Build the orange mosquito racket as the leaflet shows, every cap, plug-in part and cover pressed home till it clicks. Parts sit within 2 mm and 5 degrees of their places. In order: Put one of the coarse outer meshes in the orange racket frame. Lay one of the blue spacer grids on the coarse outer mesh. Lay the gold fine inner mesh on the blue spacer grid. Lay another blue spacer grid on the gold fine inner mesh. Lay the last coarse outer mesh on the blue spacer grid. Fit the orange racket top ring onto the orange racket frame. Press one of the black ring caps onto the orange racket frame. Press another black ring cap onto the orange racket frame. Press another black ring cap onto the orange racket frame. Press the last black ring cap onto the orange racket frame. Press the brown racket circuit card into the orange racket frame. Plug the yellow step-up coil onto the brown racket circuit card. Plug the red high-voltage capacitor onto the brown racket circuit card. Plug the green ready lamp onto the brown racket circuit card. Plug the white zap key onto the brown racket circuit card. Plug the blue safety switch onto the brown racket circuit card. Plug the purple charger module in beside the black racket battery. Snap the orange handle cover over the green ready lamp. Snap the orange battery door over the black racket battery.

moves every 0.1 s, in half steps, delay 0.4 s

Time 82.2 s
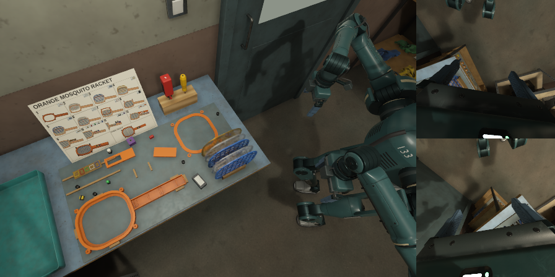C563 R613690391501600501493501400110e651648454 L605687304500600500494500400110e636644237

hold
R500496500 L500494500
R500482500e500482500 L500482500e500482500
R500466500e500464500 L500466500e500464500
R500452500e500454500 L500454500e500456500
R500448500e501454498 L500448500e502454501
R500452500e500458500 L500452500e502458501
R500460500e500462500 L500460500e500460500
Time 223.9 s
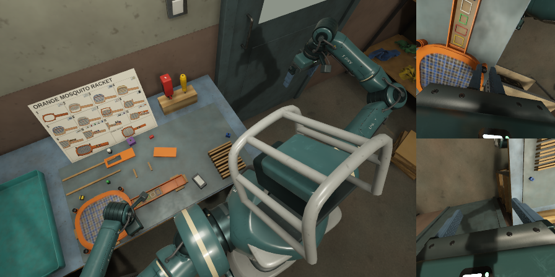C563 R597671404501600499413500451110e654646366 L442733276500600500564500423018e441653205

L402496540499462502500
L401500541500462500500
L402504540500462500500
L402506540500464503500
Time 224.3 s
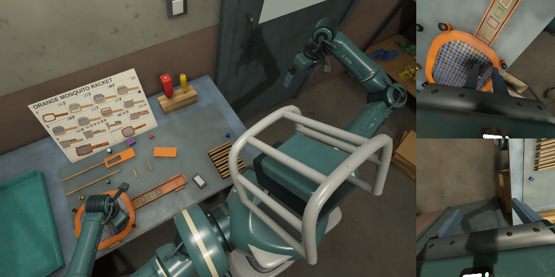C563 R597671404501600499413500451110e654646366 L425731282500600500579500438029e437656211

L402508540500464503500
L405512540499464502500
L410516536499466502500
L435526525500476503500
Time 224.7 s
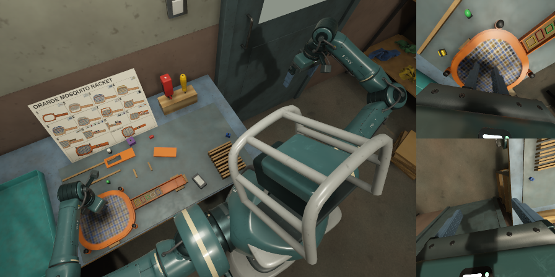C563 R597671404501600499413500451110e654646366 L404730290501600499593499464029e430662222

L460532515500486503500
L483522505499494502500
hold
hold
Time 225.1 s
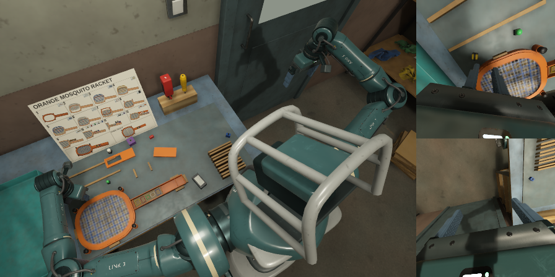C563 R597671404501600499413500451110e654646366 L383733298501600499599499490029e425668238

L500500500
hold
hold
hold
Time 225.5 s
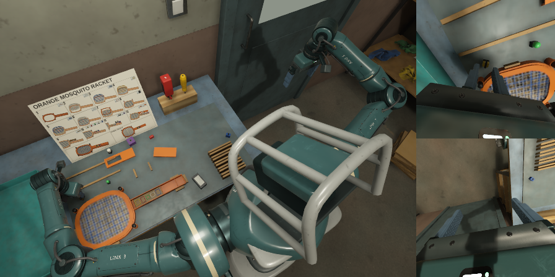C563 R597671404501600499413500451110e654646366 L378737300501600499600499497029e424670244

hold
L499500502
Le500492500
hold
L500498500
hold
L500502500
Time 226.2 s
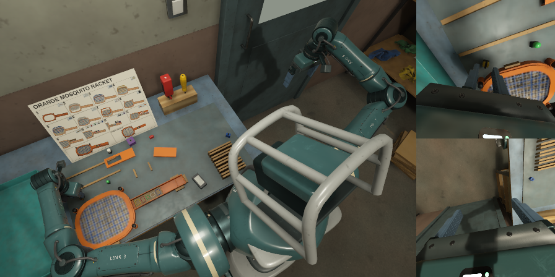C563 R597671404501600499413500451110e654646366 L378737300500600499600500496029e424670244

L500514500500498500500
L501528498502496501500
L501530498
L500522497
L500518500
